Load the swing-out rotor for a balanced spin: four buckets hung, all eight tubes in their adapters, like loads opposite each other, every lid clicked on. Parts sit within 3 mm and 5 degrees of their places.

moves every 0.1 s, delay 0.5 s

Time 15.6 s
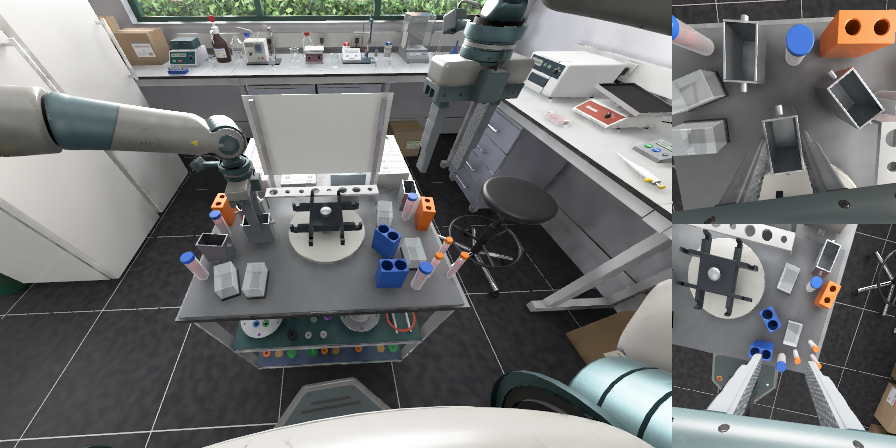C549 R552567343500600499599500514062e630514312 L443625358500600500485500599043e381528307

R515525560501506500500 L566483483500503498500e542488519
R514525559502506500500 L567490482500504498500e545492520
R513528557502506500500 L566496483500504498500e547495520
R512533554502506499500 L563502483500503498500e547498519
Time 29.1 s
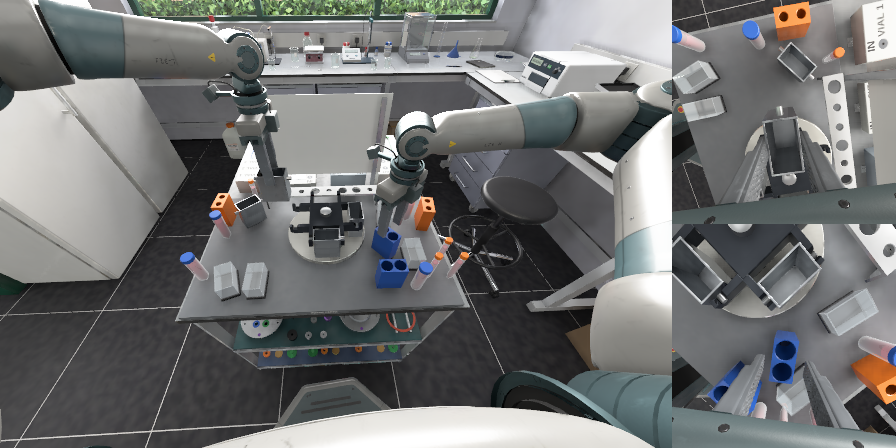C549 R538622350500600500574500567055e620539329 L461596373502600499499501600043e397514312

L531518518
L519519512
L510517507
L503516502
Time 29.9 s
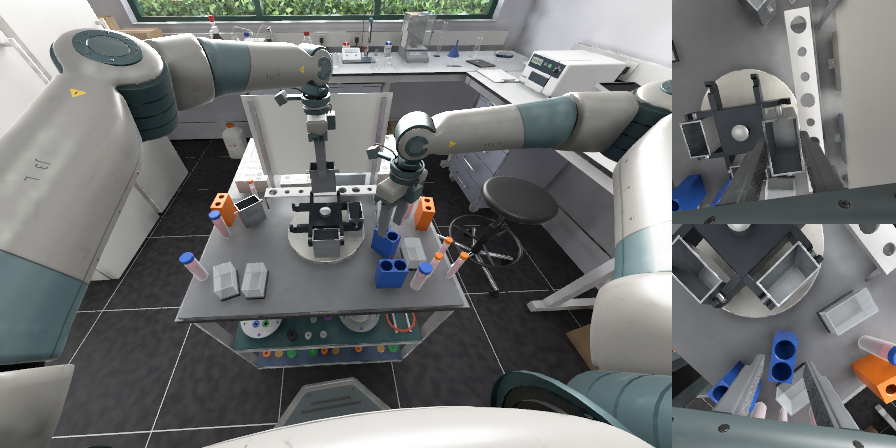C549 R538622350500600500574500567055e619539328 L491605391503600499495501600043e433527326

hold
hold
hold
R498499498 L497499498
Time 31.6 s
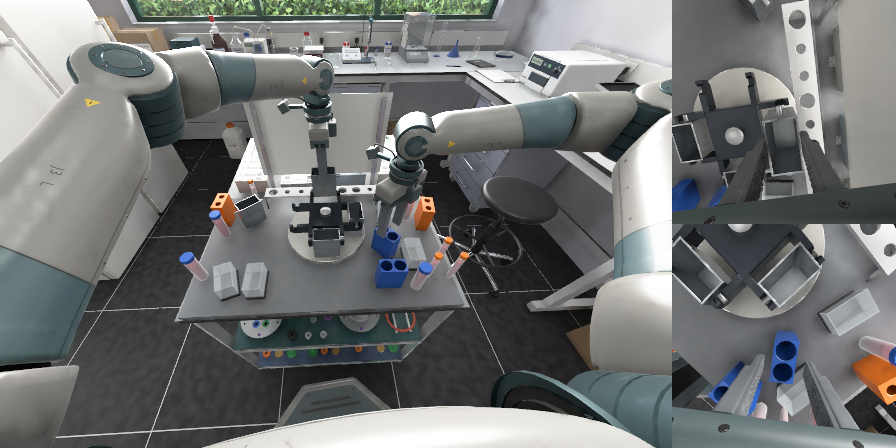C549 R538622350500600500574500567055e619539329 L491609392504600499495501600043e434530327

L502518498500500504500e518510504
L502526499
L500532499
L499531499
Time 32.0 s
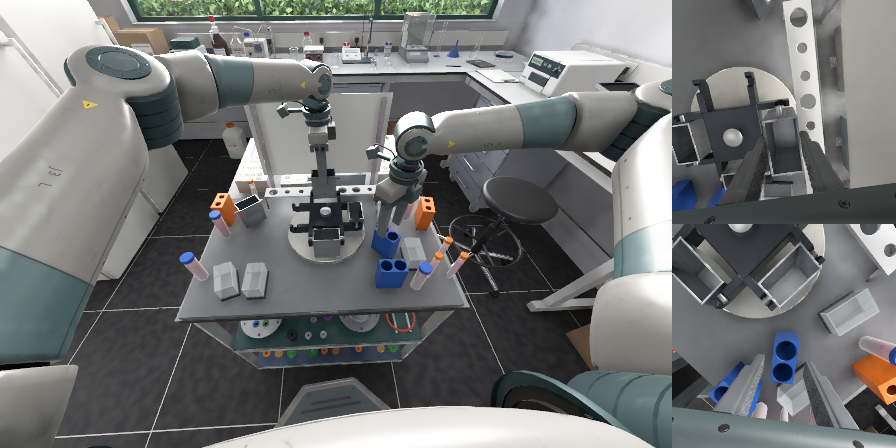C549 R538622350500600500574500567055e619539329 L491611392505600500494500600043e433531327

L499527498
L499520498
L500514498
L499508498
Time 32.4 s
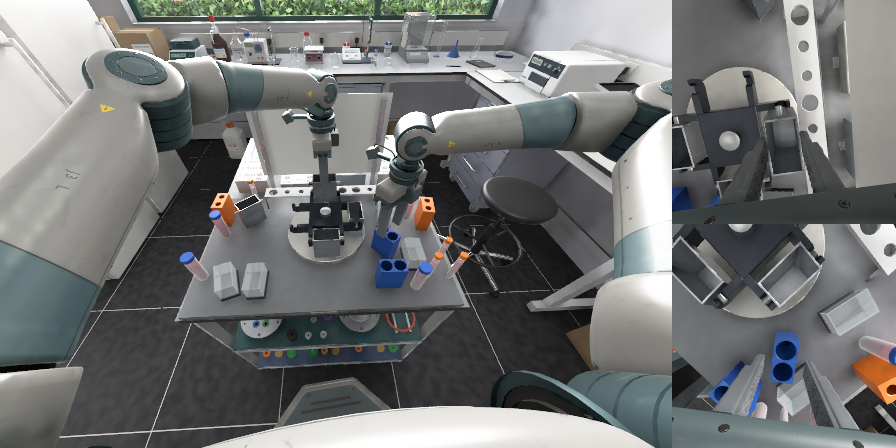C549 R538622350499600500574500567055e619539329 L492616392500600500494500600043e436533328

hold
L499501498
hold
hold
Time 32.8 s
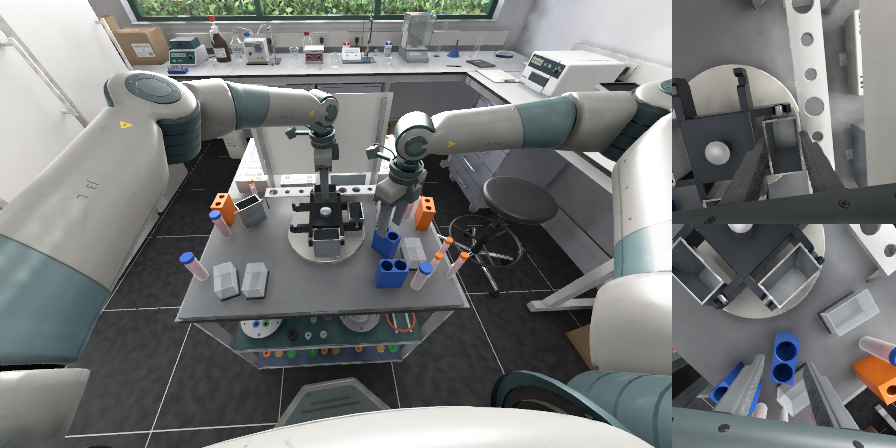C549 R538622350500600500574500567055e619539329 L492627392501600500494500600043e437538328

L499500498500500500512
hold
hold
L499499499
L499497499
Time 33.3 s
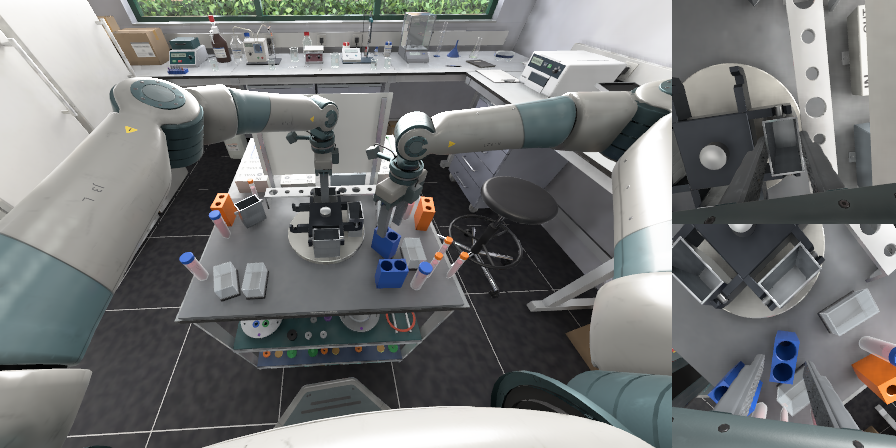C549 R538622350500600500574500567055e619539329 L492629392500600500494500600043e437540329

L499491499
L499482499
L497469498500499500500
L490461497500496500500
L474459495500491500500
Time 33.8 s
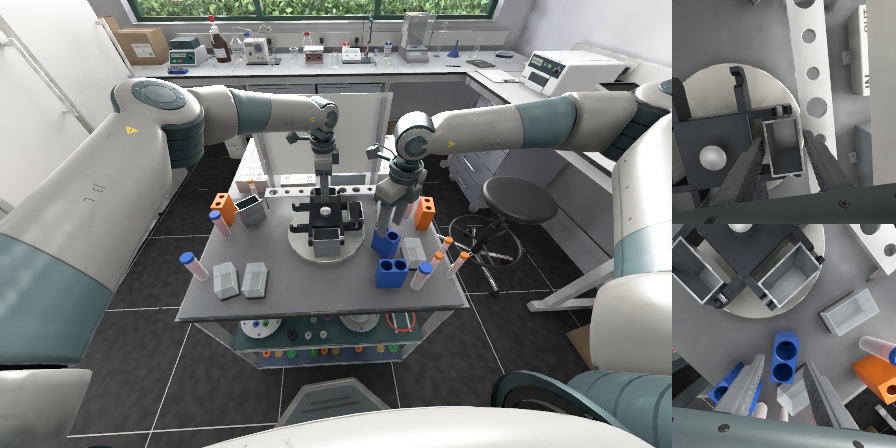C549 R538622350500600500574500567055e619539329 L492629392500600500494500600055e437540329

L456465492500486500500
L443477491500483500500e454479489
L436489490500481500500e451485488
L434500489499481500500e452491487
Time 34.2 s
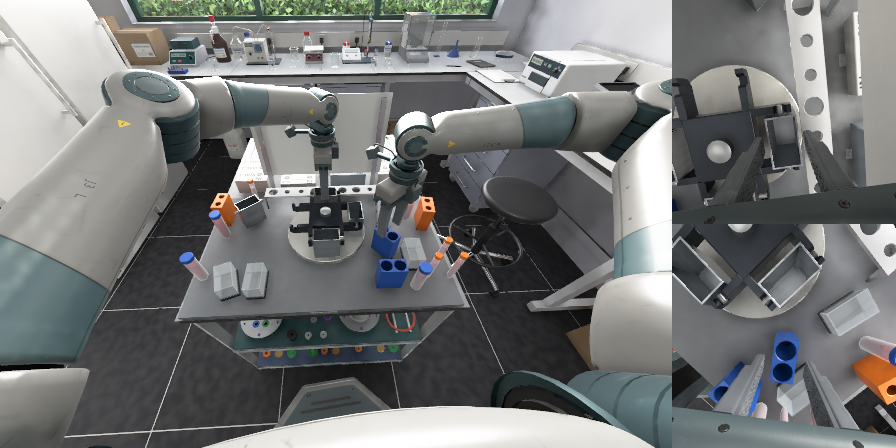C549 R538622350500600500574500567055e619539329 L491623392500600500494500600055e436537328

L433505489499480500500
L434507489499481500500
L434508489500481500500
L436509489500481500500
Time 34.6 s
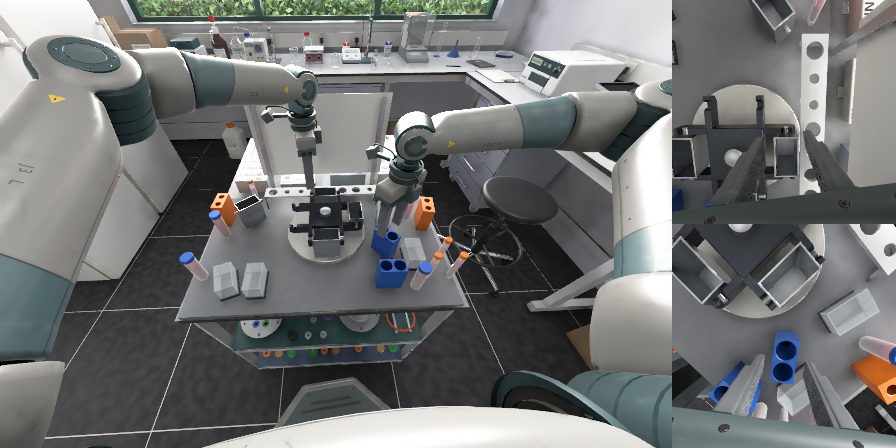C549 R538622350499600500574500567055e619539329 L477612390500600501478499598055e425528325

L440511489500482500500
L448512491499485500500
L457512492499489500500
L469513494499493501500
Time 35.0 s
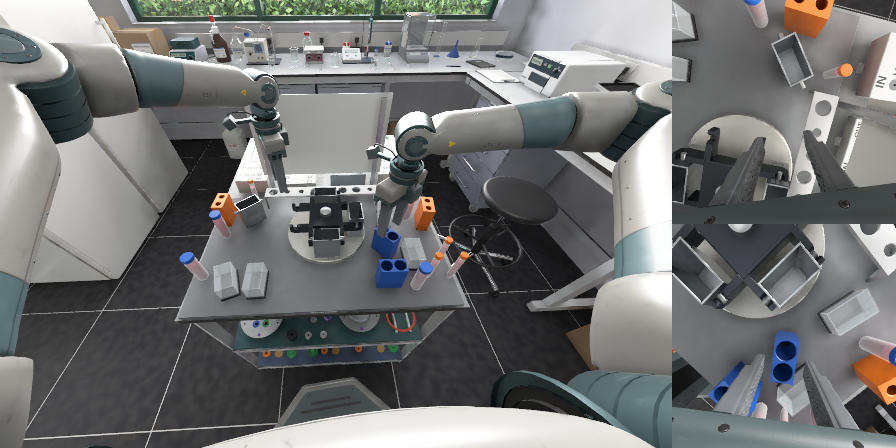C549 R538622350499600500574500567055e619539329 L455614386500600500456500590055e408525320

R500499499 L479513496500496501500e492506497
L489513497
L495511498500499500500
L498507498
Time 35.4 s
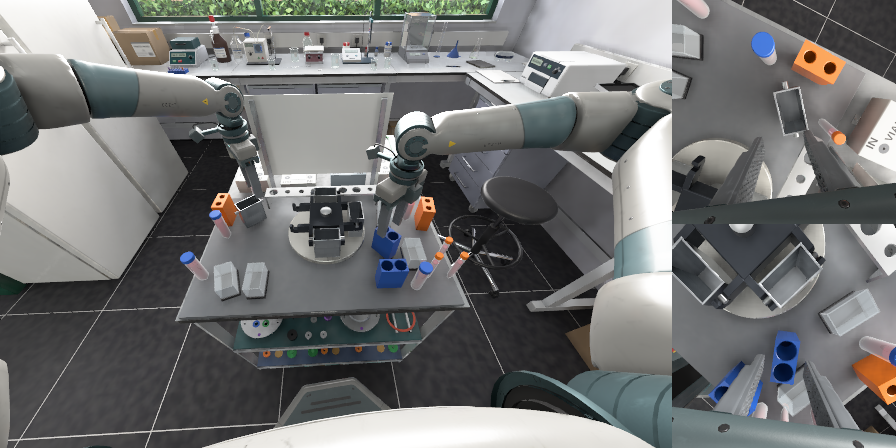C549 R538622350500600500574500567055e620539329 L436618383501600500439500579055e393526314

hold
hold
hold
hold
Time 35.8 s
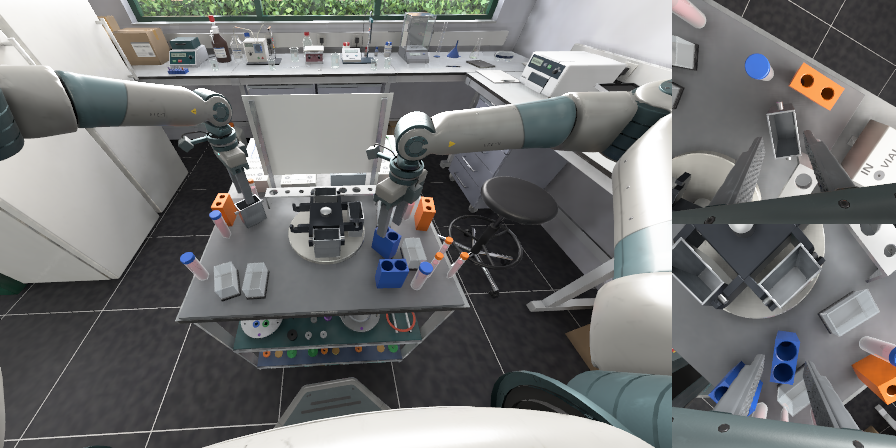C549 R538622350500600500574500567055e620539329 L429623382500600500435500576055e388528312

hold
L501499499
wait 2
L501499499
hold
L500499499
hold
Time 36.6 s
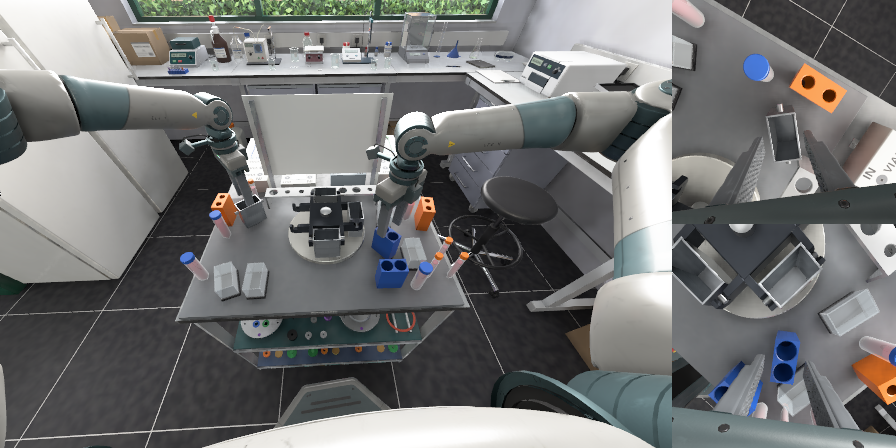C549 R538622350500600500574500567055e619539329 L428624382500600499435500576055e388529312

L499500499501500500507
L499505499
L499511499
L499518499
L499521499
L500519499
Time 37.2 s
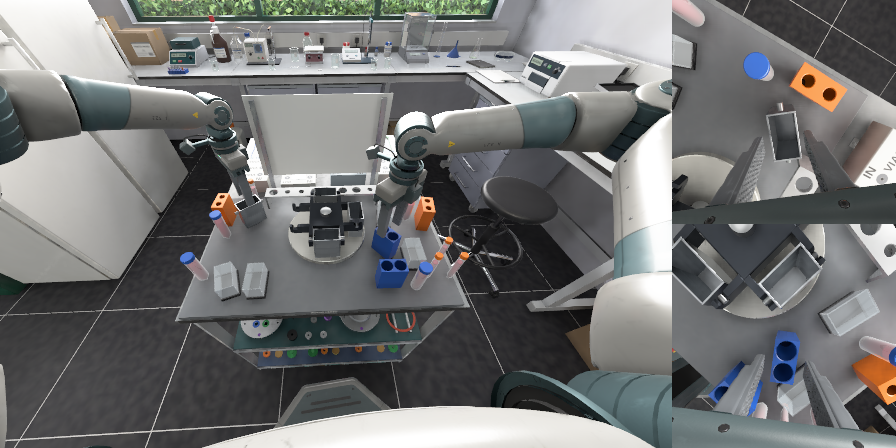C549 R538622350500600500574500567055e619539329 L429624382500600499435500576055e388529312

L500513499
hold
hold
hold
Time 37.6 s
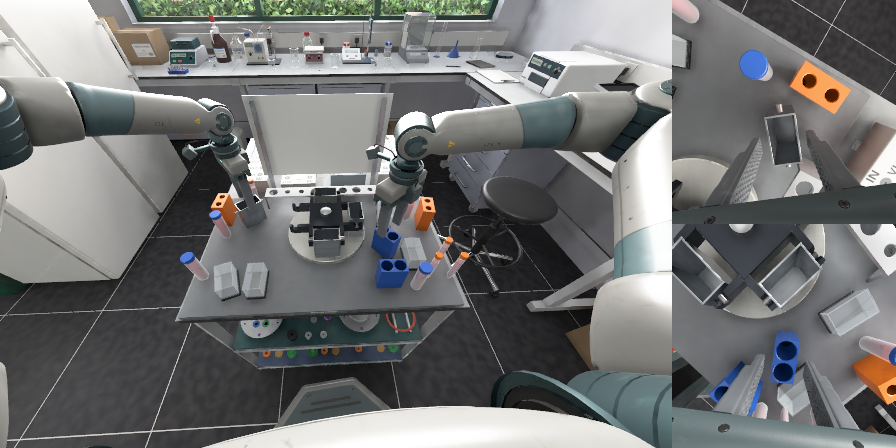C549 R538622350500600500574500567055e619539329 L429628382500600500435500576062e388531312

L500499499500500500460
L500499499500500500460
L500499499500500500460
L500499499500500500490
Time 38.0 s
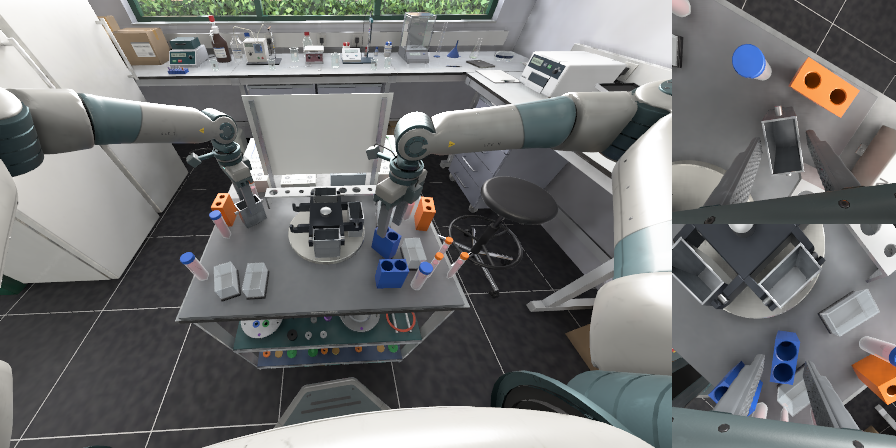C549 R538622350500600500574500567055e619539329 L429633382500600500435500576062e388534313

L500499499500500500490
L500495499500500500490
L500488498
L503476498500497500500
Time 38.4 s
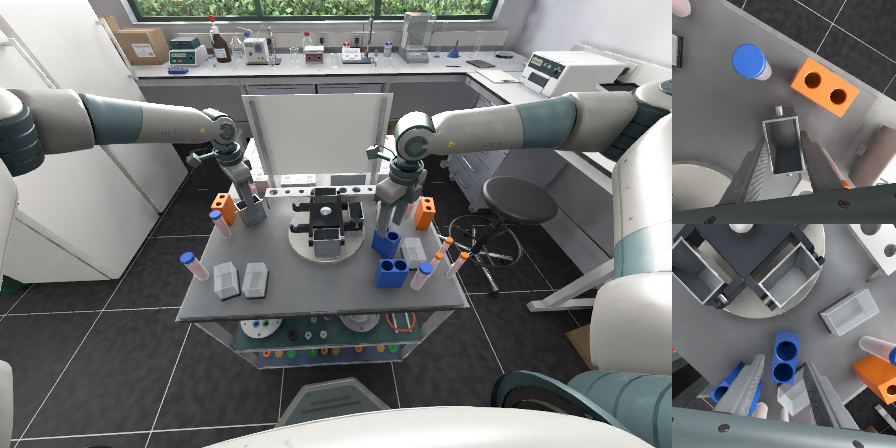C549 R538622350500600500574500567055e619539329 L429633382500600500435500576043e388534313

L507464496501492500500
L514458494501486499500
L520456491501481499500e509472497
L527460488500478499500e514471498
L532464487500477499500
L537469486501477500500
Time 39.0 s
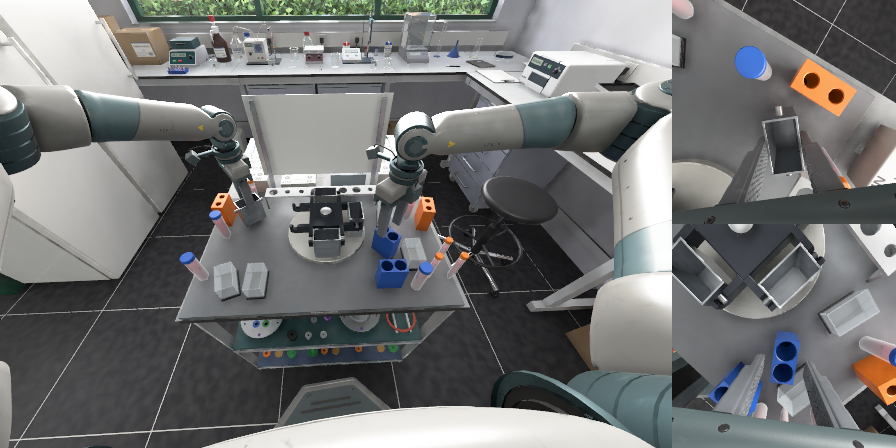C549 R538622350500600500574500567055e620539329 L429631382500600500435500576043e388532312

L538472485501477500500
L540474484501477499500
L541476483501477499500
L542480483501477499500
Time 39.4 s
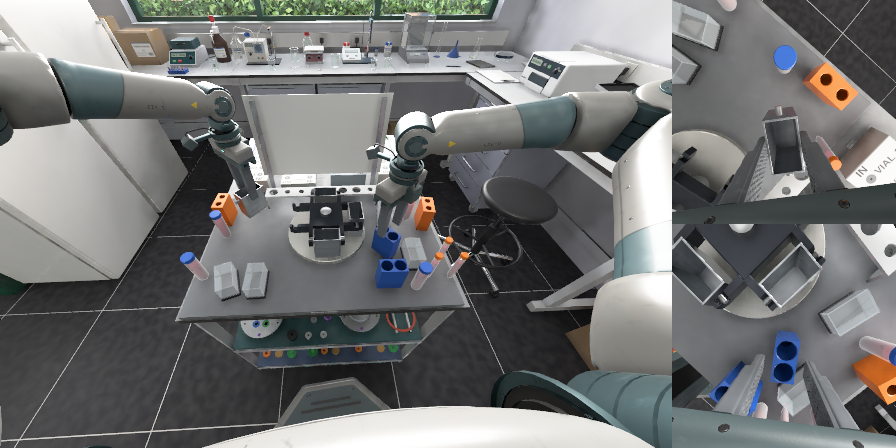C549 R538622350500600500574500567055e620539329 L435616380501600501421500561043e390522311

L543483483501476500500
L542491483501478500500e532482504
L539500484501479500500e531487506
L529510487501484499500e525495507
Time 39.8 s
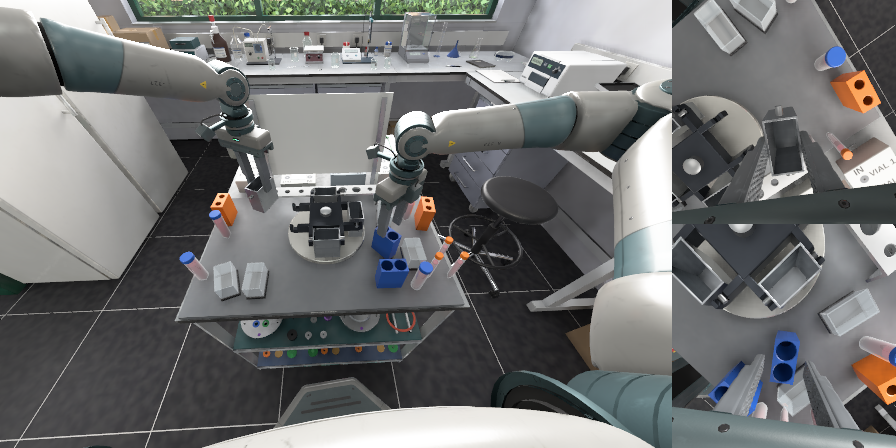C549 R538621350500600500574500567055e619539329 L447607376500600502407500537043e396513310

L518516492501489499500
L508517495500494499500
L502515497
L500510498
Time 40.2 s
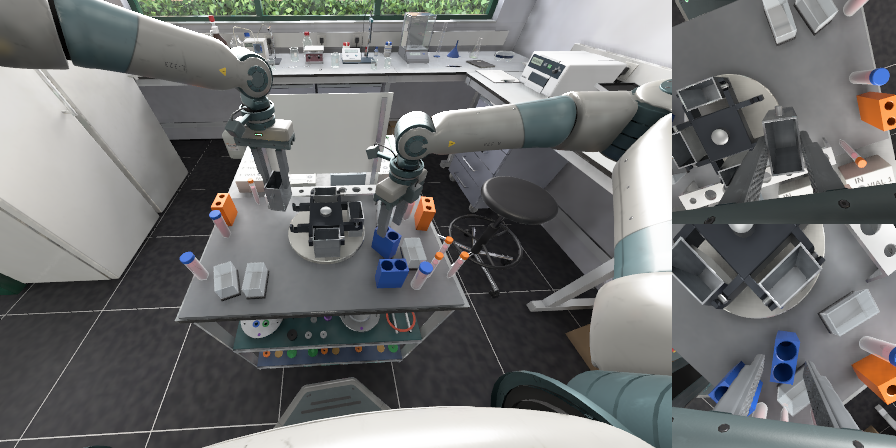C549 R538621350500600500574500567055e619539329 L462601371500600504401499511043e405505311

hold
hold
L500498499
hold
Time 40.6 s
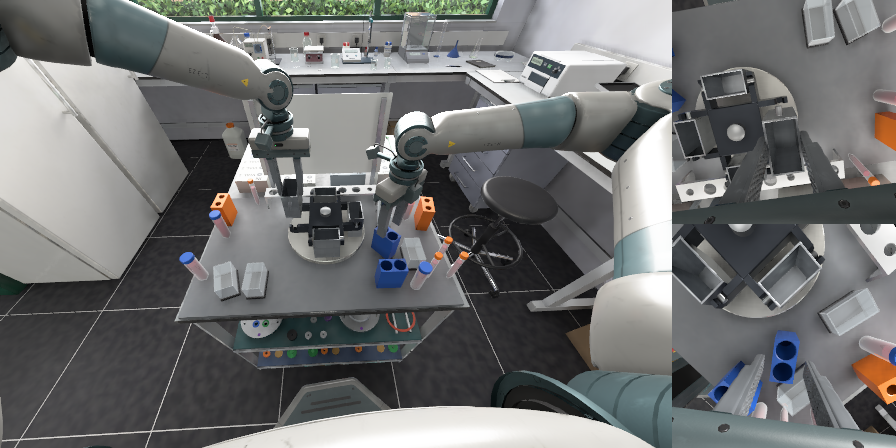C549 R538622350500600500574500567055e619539329 L470606368500600504400500495043e411504312

hold
R500503499 L499502499
R500507499500499499500 L498504498
R500513499 L498505497
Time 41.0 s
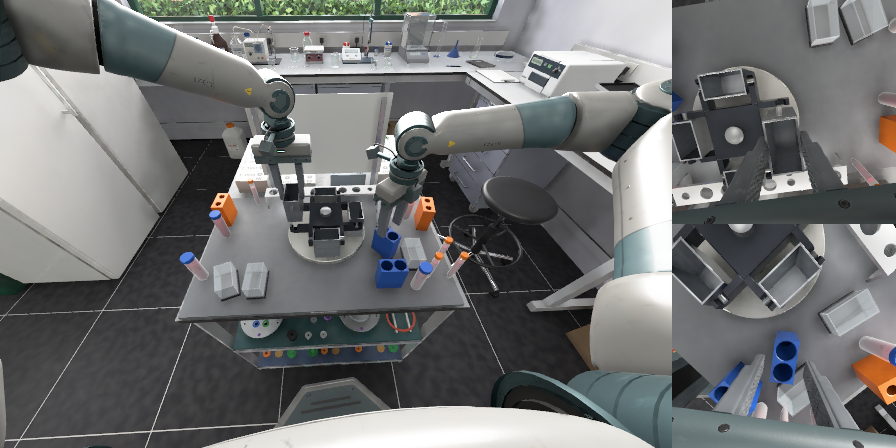C549 R538622350500600500574500567055e619539329 L470609367500600504400500494043e412505313

R499515499 L499503496
R499514499 L499505498498500500500
R499510498 L499508500496500500500
R500506498 L499517501
R499502499500500500500 L499526501
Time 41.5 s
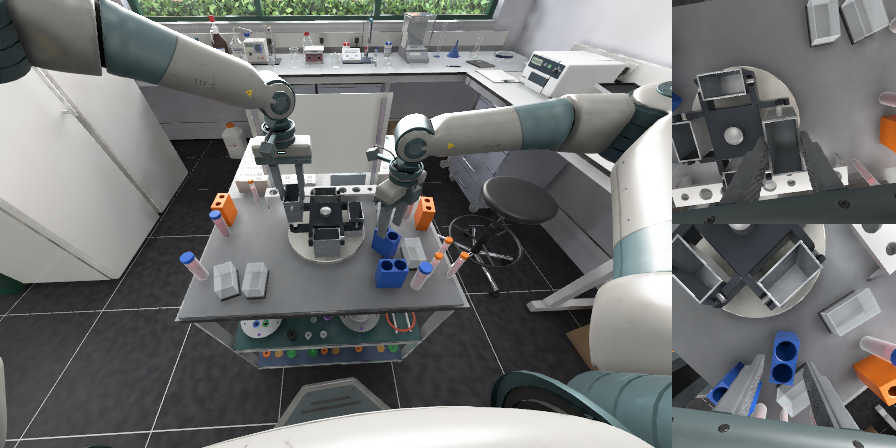C549 R538623350500600500574500567055e619539329 L470610367500600504400500494043e412506314

L499531500e500526512
L499532499e497531512
L499527499e496528510
L499522499
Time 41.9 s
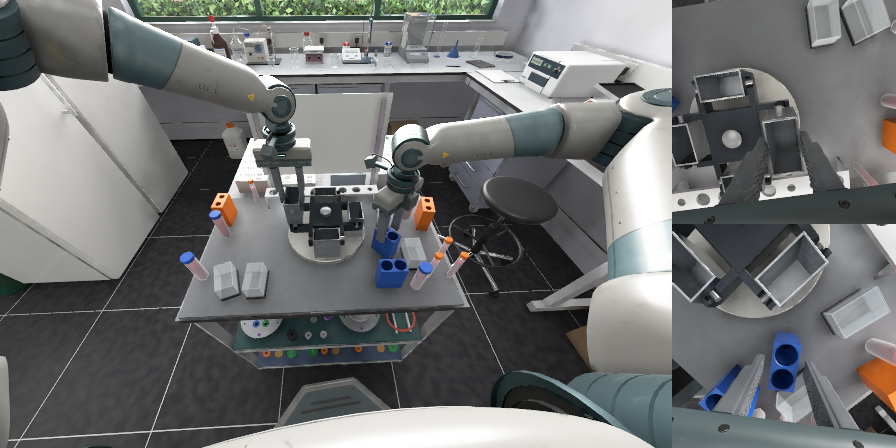C549 R538628350500600500574500568055e618542330 L470612367500600501400500494043e412507315

L500515499
L500510498
hold
L499501499
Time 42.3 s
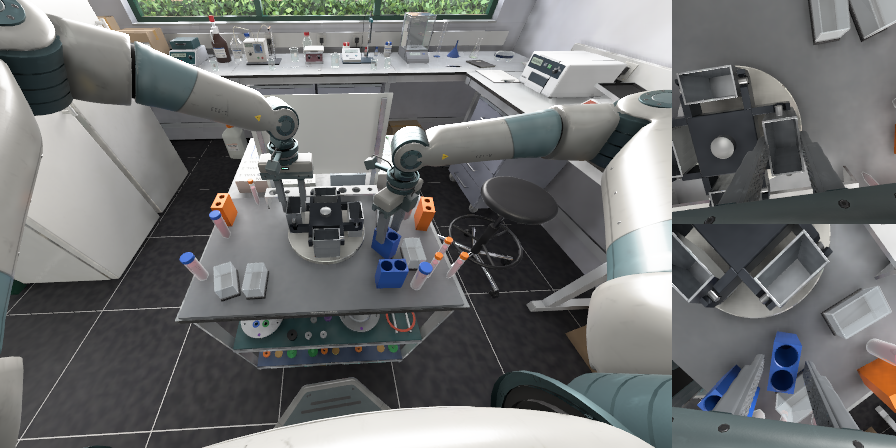C549 R538629350500600500574500568055e618543330 L470623368500600500400500494043e412515318

L499499499
hold
hold
hold
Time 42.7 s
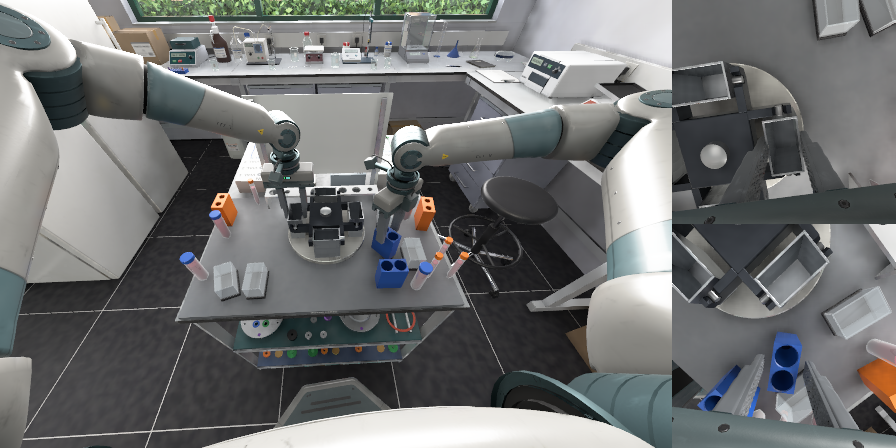C549 R538628350500600500574500568055e618543330 L470629368500600500400500494043e412520320

R500499499500500500460 L499499499500500500512
R500499499500500500460
R499499499500500500460
R499499499500500500490
R499498499500500500490
R499493499500500500490 L499493499
R499485499 L499485499
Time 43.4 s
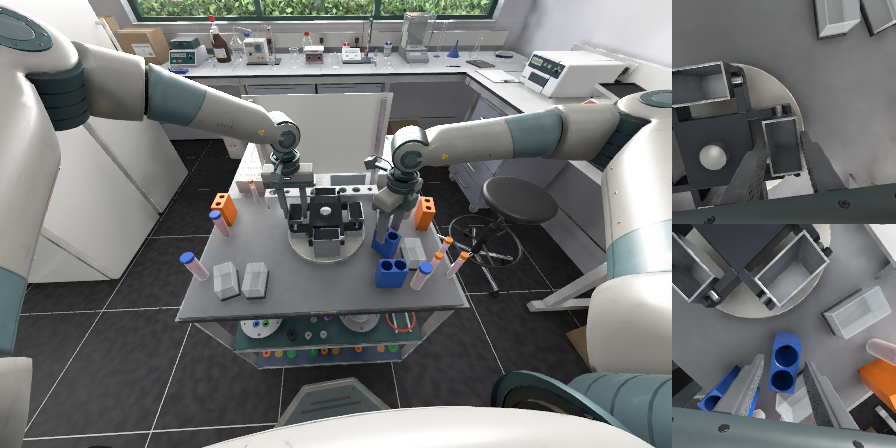C549 R538628350500600500574500568048e618543330 L470629368500600500400500494056e412521320

R499471499e499483498 L497471499
R500459498e499475496 L493461499
R500447498 L478457503500501500500
R498441499500502500500 L462461507
R495442502500507500500 L446473511500501500500
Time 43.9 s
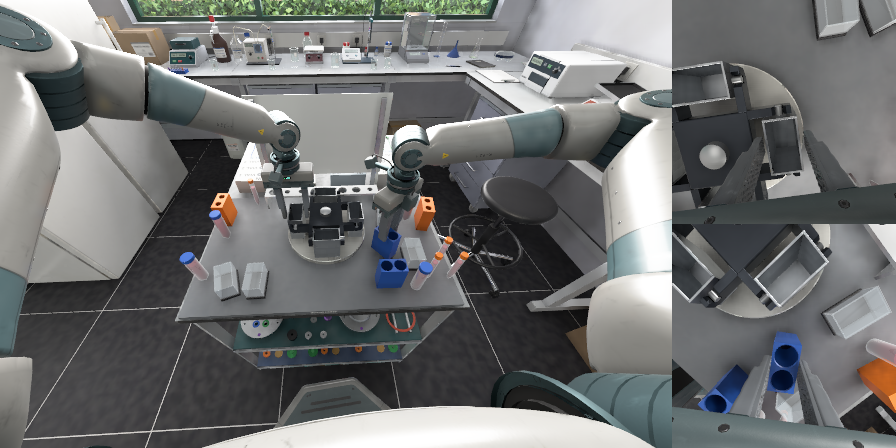C549 R538628350500600500574500568036e619543330 L470628368500600500400500494055e412521320

R491448506500513499500 L438486513500501500500
R484457512500518499500 L434497514500502500500
R478465518500521500500e474478509 L433503515e467514489
R473474524500523500500e469482513 L433505515500502500500e470515490
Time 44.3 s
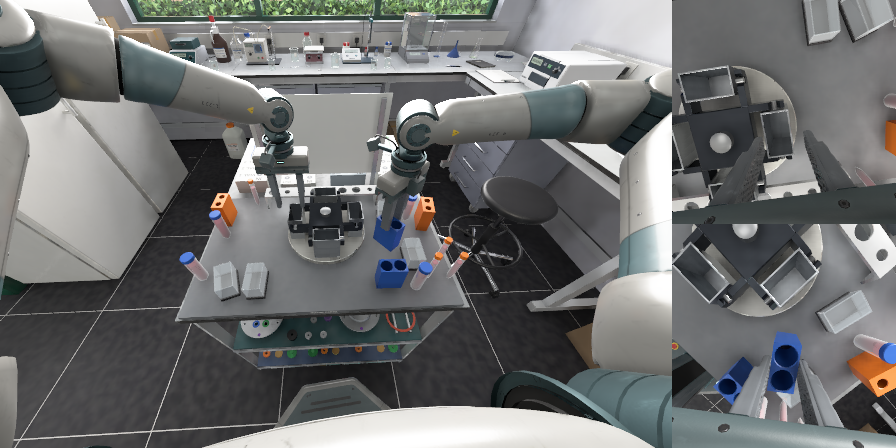C549 R538614350500600500574500568036e619535328 L466616369500600500400500495055e409515317

R470482527500524500500e465486515 L434506514e473516491
R468491529501523500500e462492517 L436507513500501500500e472523492
R467498529501523500500e461496517 L439509512500501500500e473529493
R469507527501522500500 L446510511
